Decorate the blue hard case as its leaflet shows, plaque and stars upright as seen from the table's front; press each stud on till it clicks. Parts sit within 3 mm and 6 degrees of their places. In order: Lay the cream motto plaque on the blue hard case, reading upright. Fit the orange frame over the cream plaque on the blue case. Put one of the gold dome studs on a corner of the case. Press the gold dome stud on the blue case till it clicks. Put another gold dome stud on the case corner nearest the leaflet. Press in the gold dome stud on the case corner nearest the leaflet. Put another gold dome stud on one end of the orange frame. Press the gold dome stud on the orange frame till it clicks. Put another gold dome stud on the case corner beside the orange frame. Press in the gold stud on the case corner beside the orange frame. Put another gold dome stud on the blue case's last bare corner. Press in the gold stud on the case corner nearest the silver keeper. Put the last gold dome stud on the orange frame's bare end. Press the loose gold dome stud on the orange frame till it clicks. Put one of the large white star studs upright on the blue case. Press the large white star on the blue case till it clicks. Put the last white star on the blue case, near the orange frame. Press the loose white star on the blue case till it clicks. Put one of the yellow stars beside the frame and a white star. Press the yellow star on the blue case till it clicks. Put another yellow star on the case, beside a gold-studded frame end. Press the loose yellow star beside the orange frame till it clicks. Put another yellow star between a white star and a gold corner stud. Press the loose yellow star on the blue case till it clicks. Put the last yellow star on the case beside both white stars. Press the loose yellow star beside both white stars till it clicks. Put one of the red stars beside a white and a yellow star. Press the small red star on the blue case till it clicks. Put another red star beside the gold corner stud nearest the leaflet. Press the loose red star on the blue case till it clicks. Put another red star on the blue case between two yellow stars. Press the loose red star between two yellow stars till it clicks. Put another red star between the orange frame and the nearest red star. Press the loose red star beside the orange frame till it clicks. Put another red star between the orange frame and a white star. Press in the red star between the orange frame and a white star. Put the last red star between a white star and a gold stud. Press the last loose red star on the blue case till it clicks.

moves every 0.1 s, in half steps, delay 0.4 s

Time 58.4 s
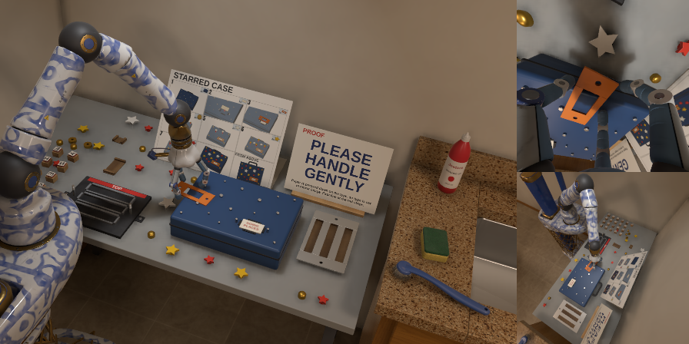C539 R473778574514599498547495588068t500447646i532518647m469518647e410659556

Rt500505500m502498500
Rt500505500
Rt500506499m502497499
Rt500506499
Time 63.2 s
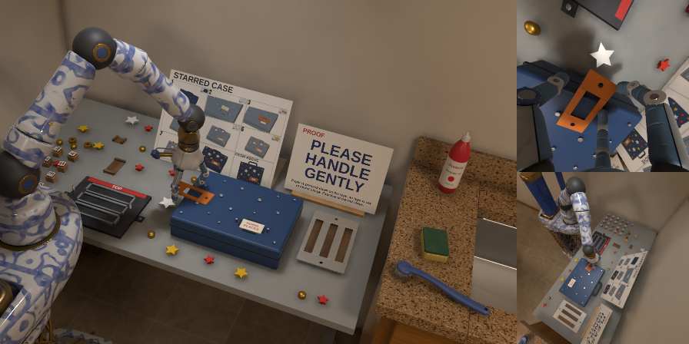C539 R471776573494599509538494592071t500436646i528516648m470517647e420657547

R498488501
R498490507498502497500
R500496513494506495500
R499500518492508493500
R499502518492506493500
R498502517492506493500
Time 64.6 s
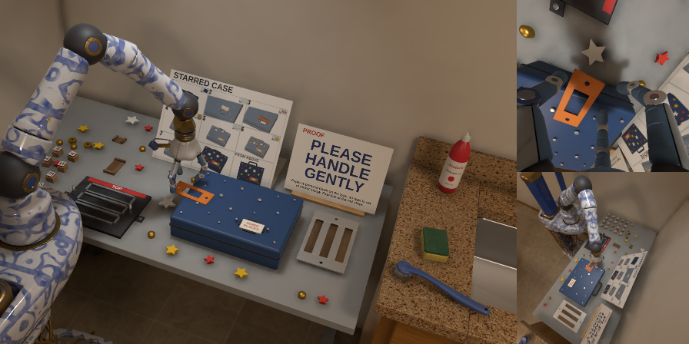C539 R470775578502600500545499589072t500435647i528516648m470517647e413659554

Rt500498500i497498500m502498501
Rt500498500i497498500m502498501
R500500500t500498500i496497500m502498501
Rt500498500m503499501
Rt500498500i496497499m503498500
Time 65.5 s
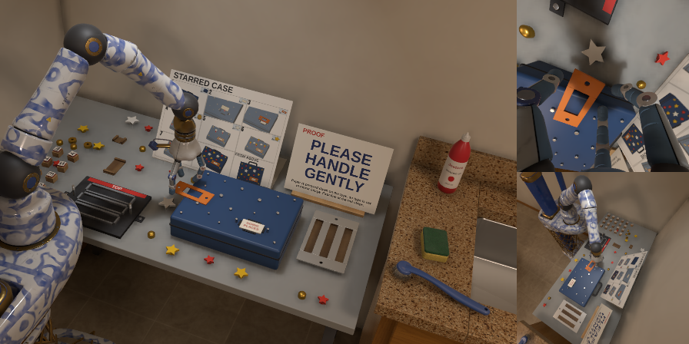C539 R470775579501600500545499589065t500429647i520511649m476514649e413659554

Ri497498499m504497499
Rm504497499
Rm504497499
Rm504498499
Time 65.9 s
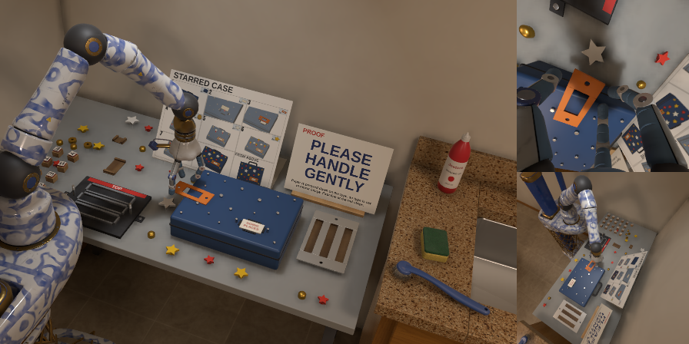C539 R470775579501600500545499589059t500427647i514508648m481511648e413659554

hold
hold
R500504500499500498500
R499510498500500497500
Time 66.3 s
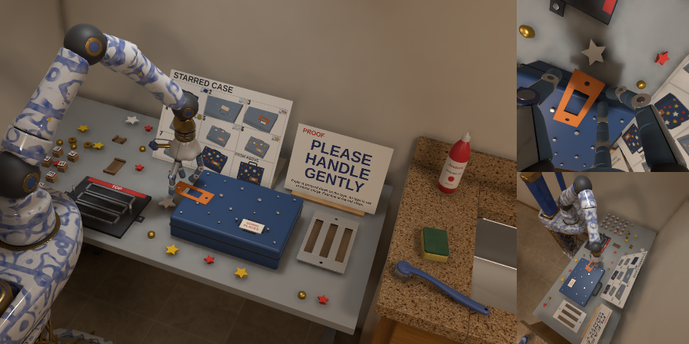C539 R470775579501600500545499589053t500427647i512507647m486508647e413659554

R499514498
R499512498
R499510498
R499506498
hold
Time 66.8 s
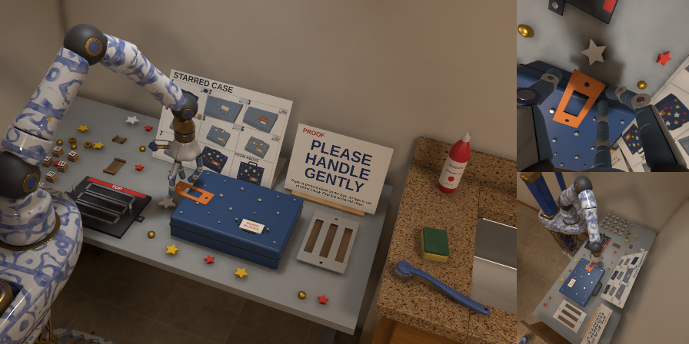C539 R470776578503600500545499589052t500427647i512507647m488507647e413659554

hold
hold
hold
hold
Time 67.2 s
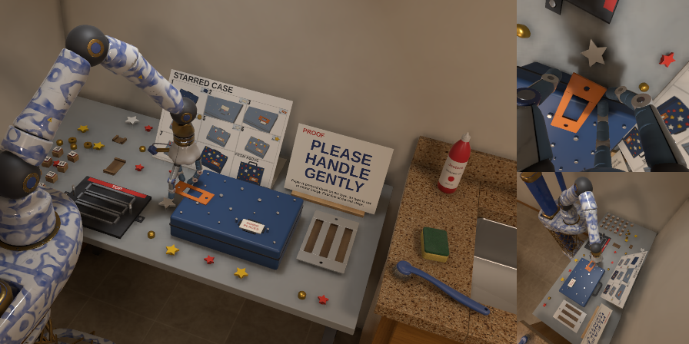C539 R470778578503600500545498590052t500427647i512507647m488507647e414660555

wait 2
Rt500510502i497499500m503498500
hold
Rt500510502i497498500
Rt500507501m502499500
Rt500505500
hold
R500498500t500503499i499499499m501499499
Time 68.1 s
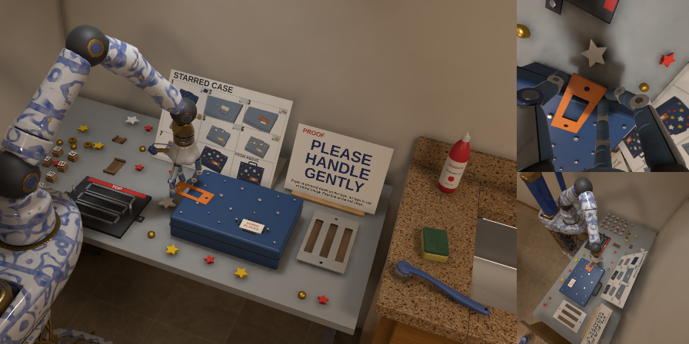C539 R470778578503600500545498589043t500436648i510506647m490506647e414660555

Rt500504499m502498498
Rt500505499i498498498m503497498
Rt500508499
Rt500511500i498497499m503496499
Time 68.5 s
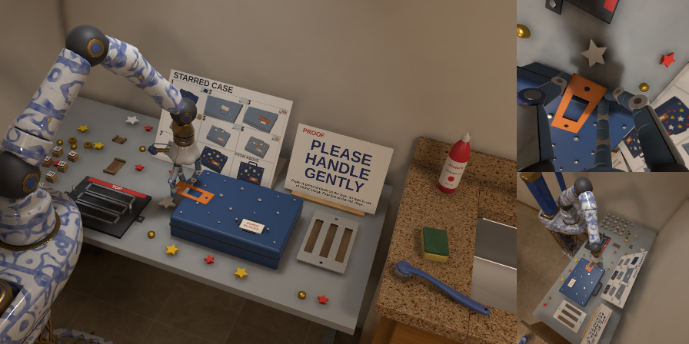C539 R470778578503600500545498589039t500440648i509506647m491506647e414660555

Rt500511500i498496499m502495499
hold
R500498500
R500494500t500507499i500498499m500498499
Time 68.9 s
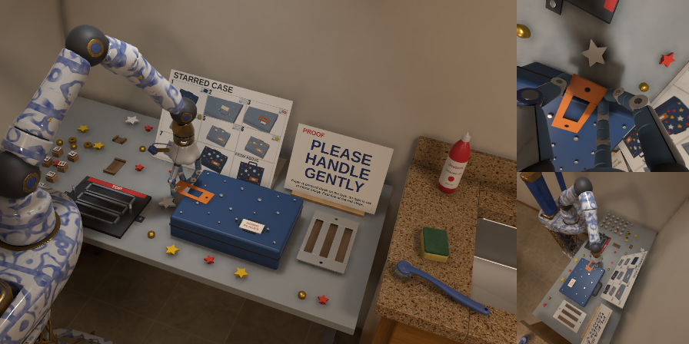C539 R470778578503600500545498589037t500442647i508506646m492506647e414660555

R500490500t500510500i500497499m499497499
R502488499t500511500i500495499m499496499
R503486498i499494498m500494498
R508484497t500511500i498493498m502493498
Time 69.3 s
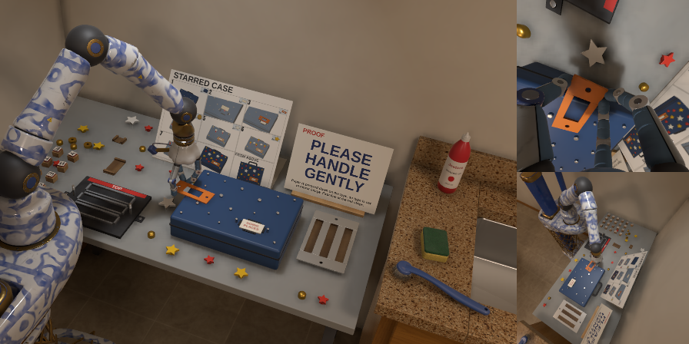C539 R470778578503600500545498589036t500443647i508506647m492506647e414660555

R515484494m503493497
R520486493
R515490496
hold
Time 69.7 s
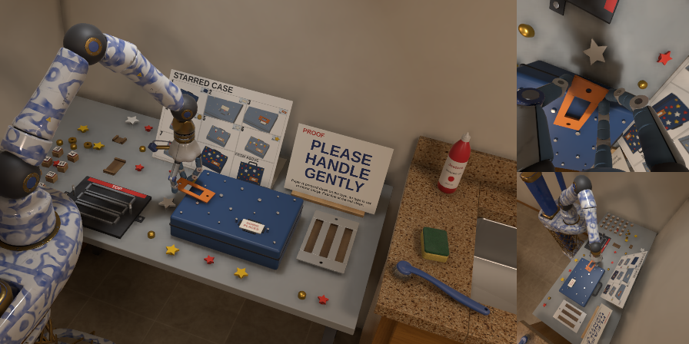C539 R470775578503600501545498589037t500444647i509507647m491507647e413658554

hold
hold
R510496490
R523492480500498497500
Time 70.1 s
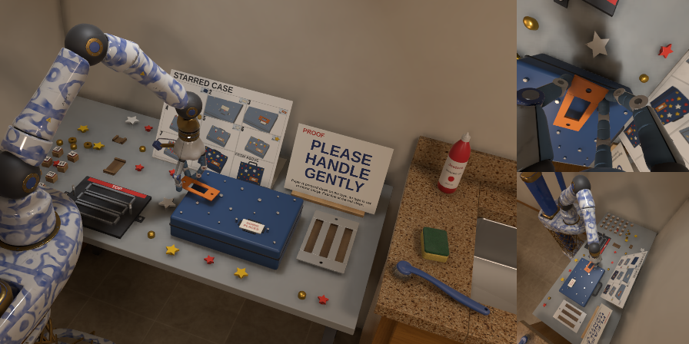C539 R474772577503600500545498589036t500444647i508507647m491507647e414658552

R540490467500494497500
R555490456502494496500
R569492445502494496500
R576494438502492496500
R579498435504492495500
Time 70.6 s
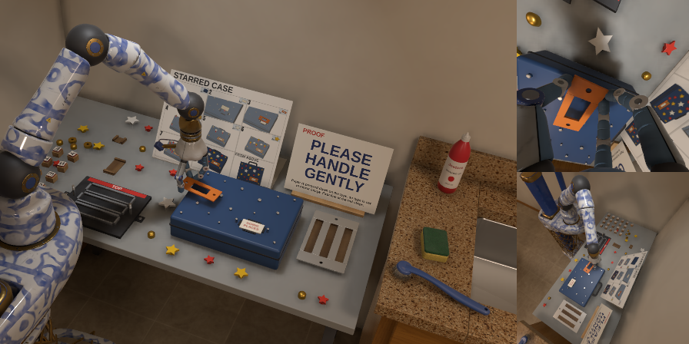C539 R476772575503600501544498590036t500444647i508507647m491507647e415658551

R579500435502492493500
R573502440501494494500e545522476
R564506449500496497500e540524480
R550508460e534522482
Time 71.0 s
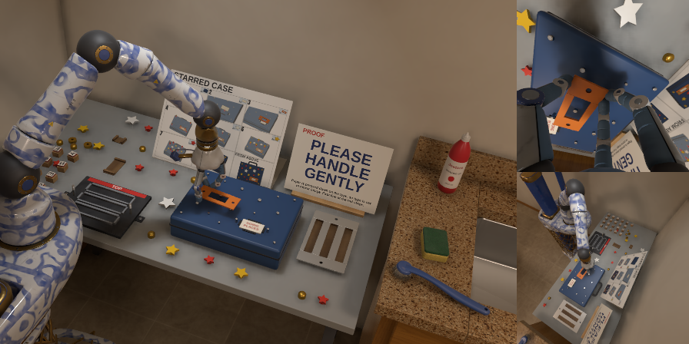C539 R490770563506600502539496592036t500444647i508507647m491507647e424658545

R535506471e523516487
R522502483
R512502489
hold
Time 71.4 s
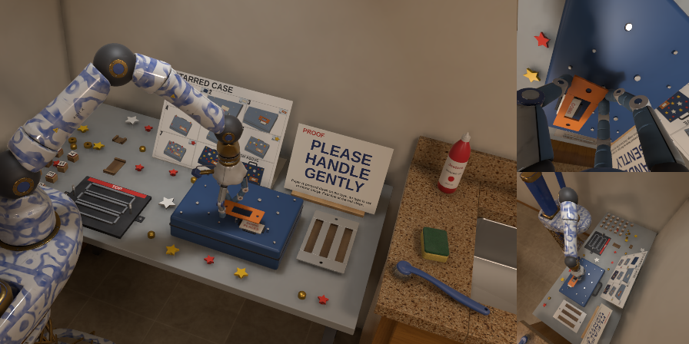C539 R506771550508600503534494594036t500444647i508507647m491507647e434663539

R502500499
hold
hold
R498504501
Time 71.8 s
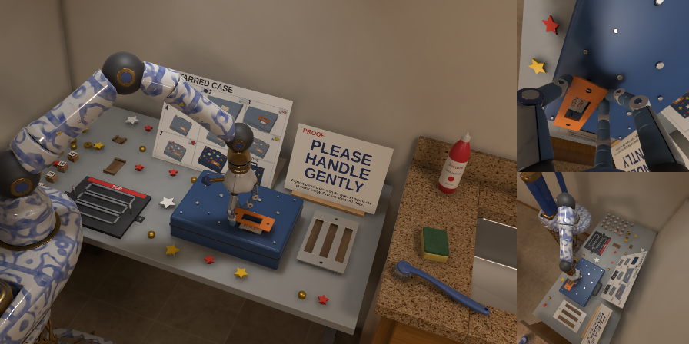C539 R512772545509600503534494594036t500444647i508507647m491507647e438666537

R498508501
R500510500
R500510500
R500508500
R499508498
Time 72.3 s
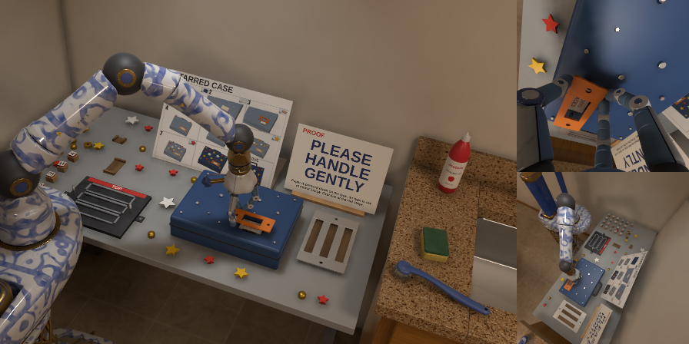C539 R512772545509600503534494594036t500444647i508507647m491507647e438666537

R499506498
R500506500502500499500
hold
hold
